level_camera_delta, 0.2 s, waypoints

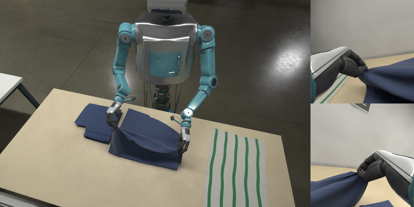R -234 903 522, 8 74 -67, -65 -47 -60, 0, tips 14 46 122, 22 55 125, 3 54 124. L 147 1001 413, -38 73 -57, -29 49 82, 0, tips 13 -53 119, 21 -48 123, 3 -58 126. Base. Camera 1951, 0 80 60, 100 -1 0

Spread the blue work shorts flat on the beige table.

R500498499501500500500t504523488i498480490m501491496 L500500500501500500501t505484491i499512494m501512494 B500500500
